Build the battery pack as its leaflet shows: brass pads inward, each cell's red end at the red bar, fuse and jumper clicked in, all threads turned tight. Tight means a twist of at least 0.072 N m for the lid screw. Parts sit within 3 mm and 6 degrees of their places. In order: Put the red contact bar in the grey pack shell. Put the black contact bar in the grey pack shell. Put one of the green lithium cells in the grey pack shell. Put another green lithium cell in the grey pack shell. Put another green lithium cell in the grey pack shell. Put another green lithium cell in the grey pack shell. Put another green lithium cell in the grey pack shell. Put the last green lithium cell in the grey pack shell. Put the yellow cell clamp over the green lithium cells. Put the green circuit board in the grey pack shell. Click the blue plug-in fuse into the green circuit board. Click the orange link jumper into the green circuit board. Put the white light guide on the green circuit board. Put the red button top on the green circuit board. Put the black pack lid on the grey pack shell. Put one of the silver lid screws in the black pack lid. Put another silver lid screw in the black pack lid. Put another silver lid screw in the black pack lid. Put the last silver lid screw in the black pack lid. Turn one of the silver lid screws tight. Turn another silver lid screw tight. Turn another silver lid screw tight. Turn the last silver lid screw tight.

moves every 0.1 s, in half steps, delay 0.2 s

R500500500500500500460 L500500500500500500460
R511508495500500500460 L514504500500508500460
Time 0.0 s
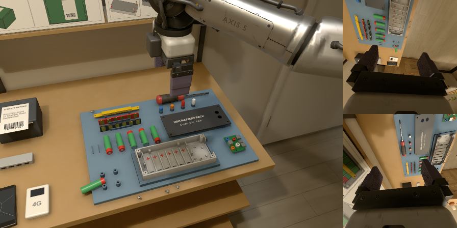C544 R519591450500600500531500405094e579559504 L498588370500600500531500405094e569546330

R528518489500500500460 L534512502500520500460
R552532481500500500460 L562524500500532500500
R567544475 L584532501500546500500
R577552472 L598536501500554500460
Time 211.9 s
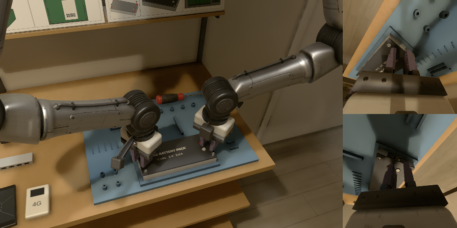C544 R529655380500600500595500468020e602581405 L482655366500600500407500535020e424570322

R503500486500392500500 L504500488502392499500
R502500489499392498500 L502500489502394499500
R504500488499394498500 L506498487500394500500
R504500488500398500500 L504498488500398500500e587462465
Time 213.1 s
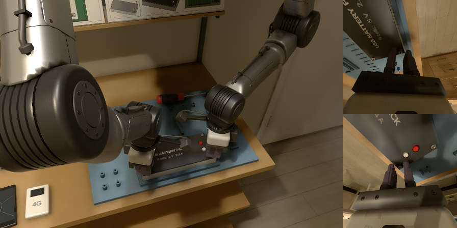C544 R531655374500600501513499599020e584586432 L483655359500600500484500401020e464552303

hold
hold
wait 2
R503510501500500500494 L502510499500500500494
R504518502499500498480 L504518500500500500480
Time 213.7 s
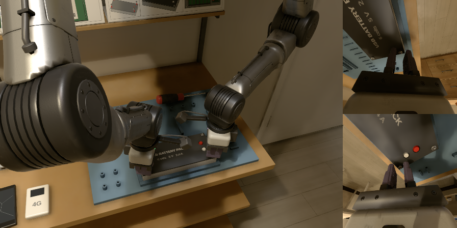C544 R531655374500600500513500599020e584586432 L483655359500600500484500401020e464552303

R503514501
hold
hold
hold
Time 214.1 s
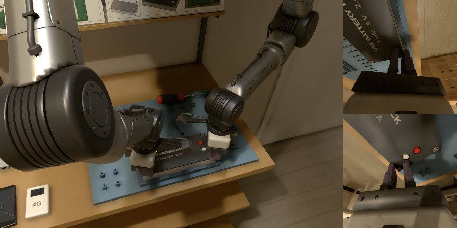C544 R531657374501600500513500599009e584587431 L484657359500600500484500401008e465553304

hold
R500500500500508500500 L500500500500508500500
R500500500501550502500 L500502500500550500500e447518503
R500500500501594502500 L500502500500594500500
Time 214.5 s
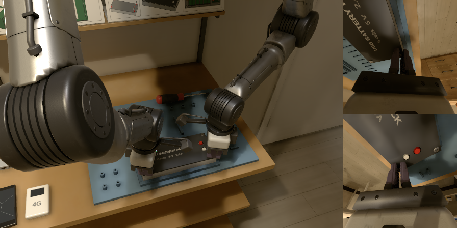C544 R531657374501600500514500599008e584587431 L484657359500600500483500401008e464554304

R500500500500614500500 L501502502500612500500
R500500500500618500500 L501502502500618500500e398540530
R500500500500618500500 L501500502500620500500
R500500500500618500500 L501500502502618499500
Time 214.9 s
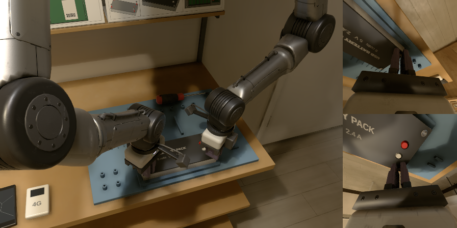C544 R531657374500600500574500567008e595585418 L484657359500600500424500435007e444561309

R500500500500618500500e530486435 L503502501502616499500e421536551
R500500500500618500500 L503502501500618500500
R500500500500618500500 L503500501500620500500
R500500500500616500500 L503500501500618500500
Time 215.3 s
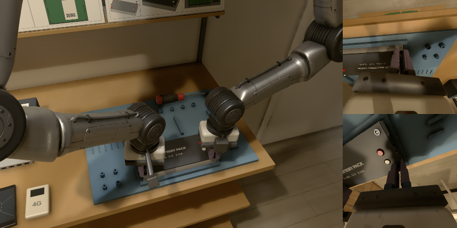C544 R531657374500600500596500472008e601581403 L484657359500600500405500530007e426569319

R500500500500616500500 L503502501500616500500
R500500500500616500500 L504502500500618500500
R500500500500616500500 L504502500500618500500e462526570
R500500500500616500500 L504502500499618498500
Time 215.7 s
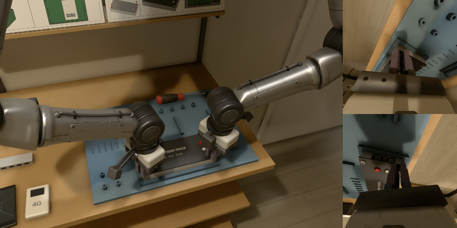C544 R531658374500600500549500413008e604576386 L483657359499600500453500588007e416574332

R500500500500618500500 L504502500499618498500
R502500499500618500500e481470422 L504502500500618500500
R502500499500616500500 L503502498500618500500
R502500499499616498500 L505502497499618498500
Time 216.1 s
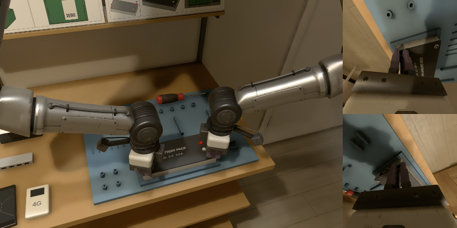C544 R531658374500600500462500407008e601569369 L483657359499600500540500592007e410579348

R502500499499616498500 L505502497499618498500
R500500500500616500500 L503502498500618500500
R500500500500616500500e438460426 L503502498500618500500e500514585
R499500498500616500500 L502502496500616500500
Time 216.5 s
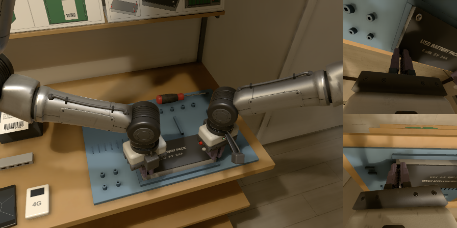C544 R531658374500600500402500482008e591561351 L484657360500600501599500515007e408582363

R499500498500618500500e417458437 L502502496500616500500
R499500498499610498500 L502502496498610501500
R501500497499566498500 L501502497498570501500
R501500497500522500500
